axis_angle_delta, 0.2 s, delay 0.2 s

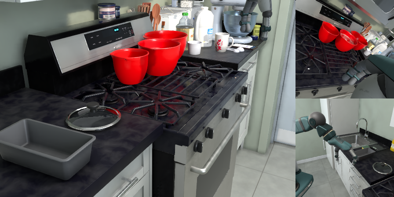R 543 46 313, 4 5 -100, 100 -1 4, 78, tips 15 0 124, 21 91 125, 4 94 125. Camera -188 526 471, 89 -24 -39, -26 -97 0

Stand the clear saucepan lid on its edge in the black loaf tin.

position: 5.0 7.2 -4.9; rotation: 0.77 -0.60 -0.22 13.8; gripper: 6.1; thumb: 0.0 0.9 0.0; index: 0.0 -0.7 0.0; middle: 0.0 -0.7 0.0
